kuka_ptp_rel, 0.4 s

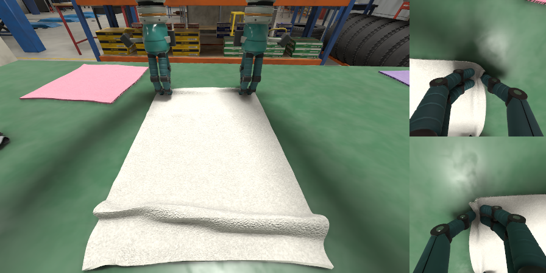R joints 94 17 -105 24 -59 77 20, 607 -112 838, -9 3 -100, -100 -2 9, 7, tips 0 -12 145, 12 13 146, -12 12 147. L joints 91 16 -88 22 -76 81 22, 607 108 838, -9 -3 -100, 100 -1 -9, 11, tips 0 15 145, 12 -14 146, -12 -13 147. Torso joints 479. Base. Head 0 43. Camera 191 0 1038, 73 0 -68, 0 -100 0

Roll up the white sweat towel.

R: PTP_REL {A1 1.02, A2 3.15, A3 -0.66, A4 7.27, A5 -0.84, A6 -3.11, A7 4.02}
R: GRIP(0.0)
R: SET_thumb({thumb_x 0.0, thumb_y 5.2, thumb_z 0.4})
R: SET_index({index_x 0.0, index_y -5.3, index_z 0.1})
R: SET_middle({middle_x 0.0, middle_y -5.4, middle_z 0.2})
L: PTP_REL {A1 -0.06, A2 4.04, A3 -0.48, A4 8.62, A5 -0.74, A6 -2.35, A7 4.69}
L: GRIP(0.0)
L: SET_thumb({thumb_x 0.0, thumb_y -5.0, thumb_z 0.0})
L: SET_index({index_x 0.0, index_y 5.0, index_z 0.0})
L: SET_middle({middle_x 0.0, middle_y 5.3, middle_z 0.1})
